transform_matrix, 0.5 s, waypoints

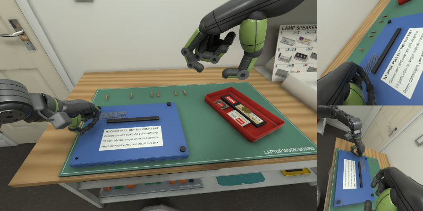R 298 -131 1081, 0 0 -100, 57 82 0, 18, tips 17 24 106, 17 70 108, 7 44 74, -10 40 66, -21 39 59. L 396 183 850, 0 1 -100, -86 50 0, 5, tips 17 -32 106, 18 -59 108, 6 -45 63, -10 -42 56, -22 -42 51. Base. Head -7 43. Camera 103 -10 1201, 72 -9 -68, -12 -99 0
right matrix: -0.819 0.574 0.004 0.298 0.574 0.819 0.002 -0.131 -0.002 0.004 -1.000 1.081; gripper: 0.018; thumb: 0.017 0.024 0.106; index: 0.017 0.070 0.108; middle: 0.007 0.044 0.074; ring: -0.010 0.040 0.066; little: -0.021 0.039 0.059
left matrix: -0.503 -0.864 0.003 0.396 -0.864 0.503 0.011 0.183 -0.011 0.003 -1.000 0.850; gripper: 0.005; thumb: 0.017 -0.032 0.106; index: 0.018 -0.059 0.108; middle: 0.006 -0.045 0.063; ring: -0.010 -0.042 0.056; little: -0.022 -0.042 0.051
base: 0.000 0.000 0.000
head: -0.123 0.752

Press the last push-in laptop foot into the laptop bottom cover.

right matrix: -0.819 0.573 0.002 0.298 0.573 0.819 0.001 -0.131 -0.001 0.001 -1.000 1.081; ring: -0.010 0.040 0.065; little: -0.022 0.039 0.058
left matrix: -0.407 -0.894 -0.188 0.339 -0.811 0.448 -0.375 0.200 0.420 0.000 -0.908 0.843; gripper: 0.000; thumb: 0.018 -0.037 0.104; index: 0.019 -0.053 0.105
